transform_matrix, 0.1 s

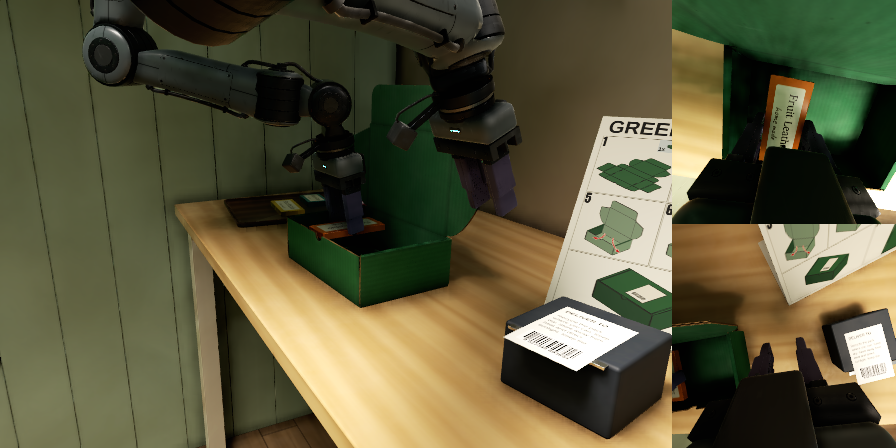R 380 -205 174, 41 2 -91, 6 -100 0, 34. L 324 92 77, 17 1 -99, 5 -100 -1, 54. Base. Camera -70 -688 322, 42 87 -28, 90 -43 0
right matrix: 0.911 0.064 0.407 0.380 0.059 -0.998 0.024 -0.205 0.408 0.002 -0.913 0.174; gripper: 0.034
left matrix: 0.984 0.049 0.170 0.324 0.047 -0.999 0.014 0.092 0.171 -0.006 -0.985 0.077; gripper: 0.054
base: 0.000 0.000 0.000

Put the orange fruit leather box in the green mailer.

left matrix: 0.983 0.057 0.173 0.323 0.055 -0.998 0.016 0.092 0.174 -0.006 -0.985 0.037; gripper: 0.051
